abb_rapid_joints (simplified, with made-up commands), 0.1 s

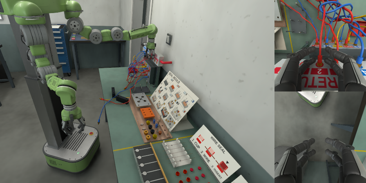R joints 35 -26 85 46 49 -133 -20, 405 -421 123, 0 0 -100, 82 57 0, 27, tips 18 -21 147, 18 21 146, -18 22 146, -18 -21 146. L joints 27 59 26 19 48 -131 -39, 636 479 259, 0 0 -100, -50 87 0, 23, tips 19 20 147, 18 -19 146, -18 -19 147, -18 20 146. Torso joints 749. Base. Camera 837 -938 756, -17 83 -52, 97 24 6
T_ROB_R: MoveAbsJ [34.8,-26.0,85.1,46.3,49.5,-133.5,-20.1], v10, fine, tool0;
T_ROB_R: g_MoveTo 26.6;
T_ROB_R: Set_thumb [18.2,-21.5,146.6];
T_ROB_R: Set_index [18.4,21.2,146.4];
T_ROB_R: Set_middle [-18.4,21.6,146.4];
T_ROB_R: Set_ring [-18.4,-21.4,146.5];
T_ROB_L: MoveAbsJ [26.9,59.2,26.4,18.7,47.6,-130.8,-39.5], v10, fine, tool0;
T_ROB_L: g_MoveTo 22.9;
T_ROB_L: Set_thumb [18.6,19.6,146.5];
T_ROB_L: Set_index [18.4,-19.3,146.5];
T_ROB_L: Set_middle [-18.4,-19.2,146.8];
T_ROB_L: Set_ring [-18.4,19.5,146.5];
Set_torso [749.0];
Set_base [0.0,0.0,0.0];

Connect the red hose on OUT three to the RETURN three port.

T_ROB_R: g_MoveTo 26.5;
T_ROB_R: Set_thumb [18.2,-22.0,147.0];
T_ROB_R: Set_index [18.4,21.5,146.4];
T_ROB_R: Set_middle [-18.4,21.7,146.6];
T_ROB_R: Set_ring [-18.4,-21.7,146.5];
T_ROB_L: MoveAbsJ [26.9,59.2,27.4,18.0,48.2,-131.8,-38.8], v40, fine, tool0;
T_ROB_L: g_MoveTo 22.6;
T_ROB_L: Set_thumb [18.6,19.8,146.7];
T_ROB_L: Set_index [18.4,-19.4,146.1];
T_ROB_L: Set_middle [-18.4,-19.4,146.6];
T_ROB_L: Set_ring [-18.4,19.7,146.4];
Set_base [0.1,0.0,0.0];
